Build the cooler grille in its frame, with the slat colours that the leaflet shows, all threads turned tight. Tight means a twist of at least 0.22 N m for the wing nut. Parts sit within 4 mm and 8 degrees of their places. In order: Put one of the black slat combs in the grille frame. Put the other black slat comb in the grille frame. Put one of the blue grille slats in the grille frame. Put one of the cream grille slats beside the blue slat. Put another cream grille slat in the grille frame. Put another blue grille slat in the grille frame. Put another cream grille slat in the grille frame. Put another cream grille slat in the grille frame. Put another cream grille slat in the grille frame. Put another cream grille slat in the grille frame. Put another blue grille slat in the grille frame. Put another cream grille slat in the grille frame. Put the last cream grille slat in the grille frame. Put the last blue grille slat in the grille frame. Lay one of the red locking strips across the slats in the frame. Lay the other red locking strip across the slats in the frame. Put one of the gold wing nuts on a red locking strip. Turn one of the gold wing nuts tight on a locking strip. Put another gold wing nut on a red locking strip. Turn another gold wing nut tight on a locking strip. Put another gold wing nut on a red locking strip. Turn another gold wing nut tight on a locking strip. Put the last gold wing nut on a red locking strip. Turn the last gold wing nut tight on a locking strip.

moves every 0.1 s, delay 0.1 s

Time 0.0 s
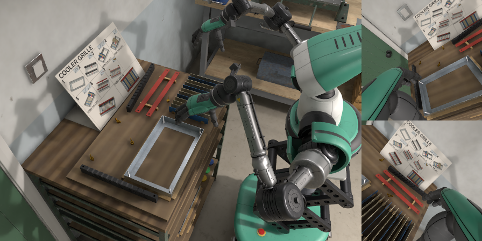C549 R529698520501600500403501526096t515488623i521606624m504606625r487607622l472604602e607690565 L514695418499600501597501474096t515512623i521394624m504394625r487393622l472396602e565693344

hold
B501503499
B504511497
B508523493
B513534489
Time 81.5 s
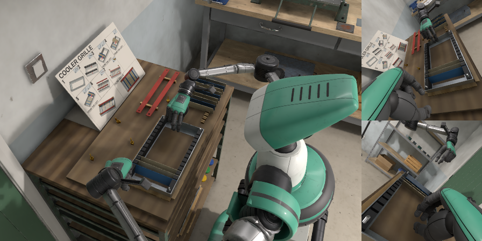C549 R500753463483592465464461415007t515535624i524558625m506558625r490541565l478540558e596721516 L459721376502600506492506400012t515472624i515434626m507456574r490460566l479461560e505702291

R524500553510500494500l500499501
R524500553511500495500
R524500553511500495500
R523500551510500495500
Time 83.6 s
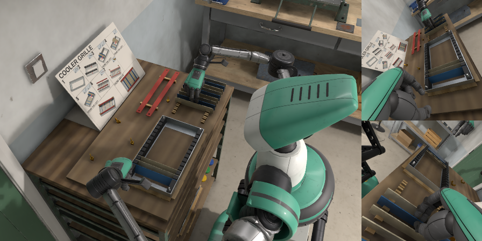C549 R518758505496599491460490409002t515538624i524555625m506555626r490541566l478539559e607717516 L459721376502600506492506400012t515472624i515434626m507456574r490460566l479461560e505702291

Rt500502500i499496500
Rt500505498i499498499r500500499
Rt501512495i499496497m500495497r500500497l501500497
Rt502517493i498494497m499493496
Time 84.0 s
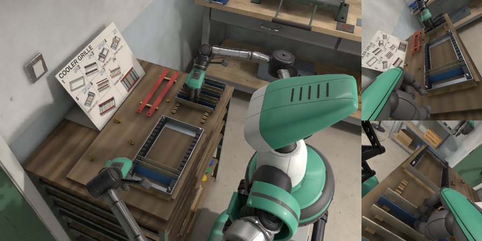C549 R518758505496599491460490409000t515540624i523553625m506553625r490541565l478539559e607717516 L459721376502600506492506400012t515472624i515434626m507456574r490460566l479461560e505702291

R501499500t501515494r500500497
R501496500m499492496r500500497l501501498
R500491500l501501498
R499482498t502514495r500500497l500501498
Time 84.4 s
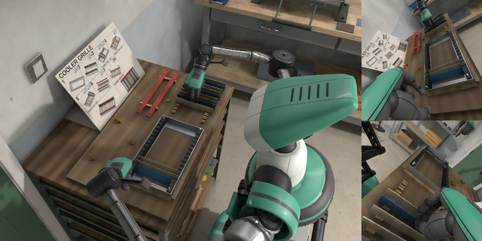C549 R518758505496599491460490409000t515541623i523553625m506553625r490541562l479540556e607717516 L459721376502600506492506400012t515472624i515434626m507456574r490460566l479461560e505702291

R498475495499500501500e499494500
R493473485496500501500r500501497l500500498e497494500
R488477474494500502500e492495501
R483484462492500503500r500501498l500501498
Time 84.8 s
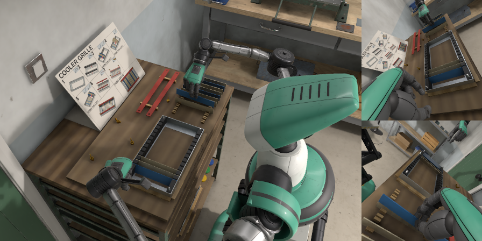C549 R517748501494599487460486409000t515540624i523553625m506552625r490541558l479540553e606715516 L459721376502600506492506400012t515472624i515434626m507456574r490460566l479461560e505701291

R480489457490500503500
R479492454489500503500r499501498
R479495453489500504500
R479496452489500504500
